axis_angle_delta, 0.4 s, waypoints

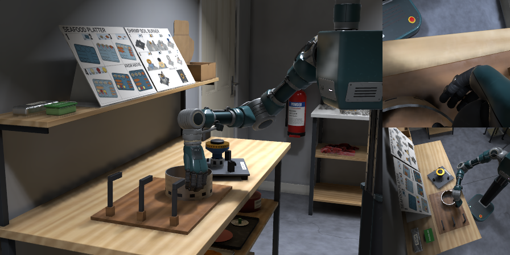R 480 -181 896, 15 -43 -89, -27 85 -45, 30, tips 15 24 124, 21 69 125, 4 69 125, -12 70 122, -27 72 109. Base. Camera 590 1384 1390, -6 -98 -19, -100 6 0

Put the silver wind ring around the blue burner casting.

position: 0.0 0.0 -0.7; rotation: 0.19 -0.86 0.48 0.1; gripper: 2.5; thumb: 0.0 0.3 0.0; index: 0.0 -0.4 0.0; middle: 0.0 -0.4 0.0; ring: 0.0 -0.4 0.0; little: 0.0 -0.4 0.0
base: 0.0 0.0 0.0
